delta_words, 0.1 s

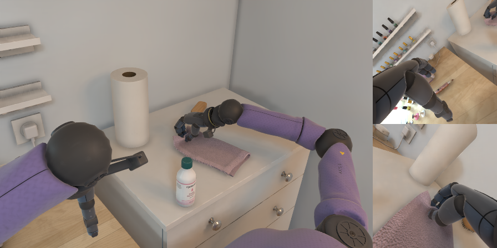R 19 601 910, -22 96 18, -76 -29 58, 2, tips 18 34 104, 26 51 106, 7 51 106. L -161 404 391, 0 100 0, 64 0 -77, 83, tips 17 11 104, 26 -92 107, 7 -92 107. Camera 628, 2 52 85, 100 -4 0

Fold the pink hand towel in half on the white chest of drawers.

R right 3 up 4 near 2 tipaway 0 close 2t500504499i500495498m500498499 L right 0
